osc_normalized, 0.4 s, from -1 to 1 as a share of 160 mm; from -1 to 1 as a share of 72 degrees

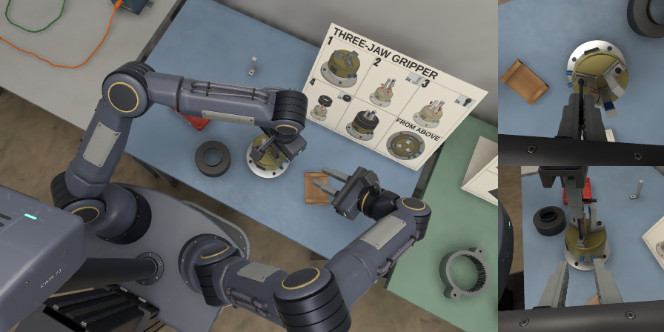R 377 -312 1089, 17 80 -57, 98 -21 0, 28. L 403 -183 1068, 0 0 -100, 38 92 0, 4. Base. Camera 120 -241 1915, 23 12 -96, 46 -89 0

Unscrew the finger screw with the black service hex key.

[0.000, 0.000, 0.000, 0.000, 0.000, 0.000, 0.48, 0.004, -0.002, -0.039, 0.000, 0.000, 0.000, 1.00, 0.000, 0.000, 0.000]
